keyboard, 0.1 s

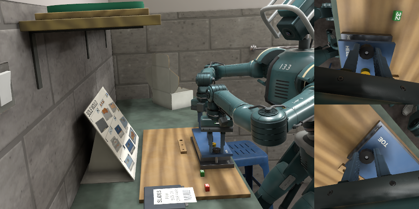R 190 461 1300, 0 100 0, 83 0 -56, 28. L 195 460 1044, 0 100 0, -99 0 15, 29. Base. Camera 547, -1 26 97, 100 5 0

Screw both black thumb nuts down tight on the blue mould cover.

R> e11 x7 L> e11 x7
